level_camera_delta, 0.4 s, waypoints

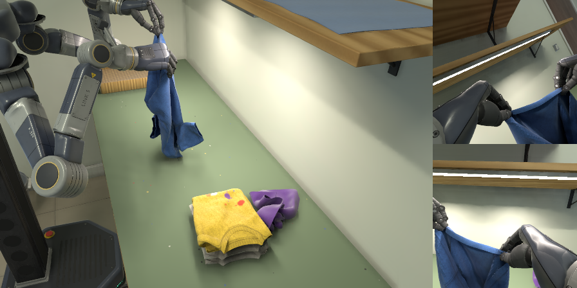R -144 379 973, 22 70 68, 91 -41 12, 0, tips 12 43 125, 20 51 126, 3 52 126, -13 47 122, -27 49 110. L -185 324 1139, 59 77 -24, -78 62 6, 0, tips 14 -40 125, 20 -48 125, 4 -49 126, -13 -47 122, -28 -49 109. Base. Camera 1563, 1 56 83, 100 -1 0

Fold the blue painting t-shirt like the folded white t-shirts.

R499457502484498478501t505519493i500488495m501494497r500500500l500500500 L495513503484508513500t503481493i499511495m500507497r500499500l500500500 B500500500
